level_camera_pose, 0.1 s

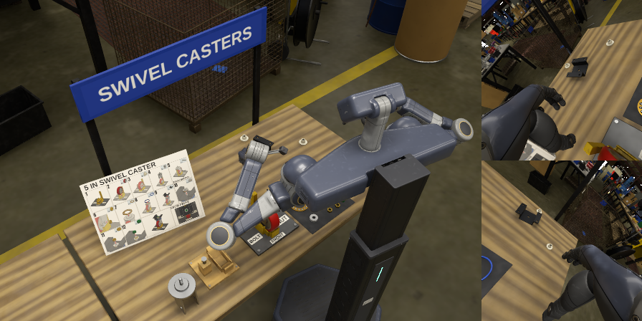R 469 1210 1354, 0 100 -1, -66 0 75, 96, tips 15 -12 123, 21 106 124, 4 106 125, -13 107 122, -28 104 102. L 39 1235 1148, 0 100 0, 19 0 -98, 56, tips 15 -11 124, 24 -82 125, 6 -82 126, -10 -40 66, -21 -39 59. Base. Camera 1472, -1 72 70, 100 1 0
R617803588500600499434500575096t500500500i500500500m500500500r500500500l500500500 L510809537500600500519500402056t500500500i500500500m500500500r500500500l500500500 B500500500

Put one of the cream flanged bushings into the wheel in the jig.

R617802588500600500434500575096 Li500499500r500500499l500499500 B522482486
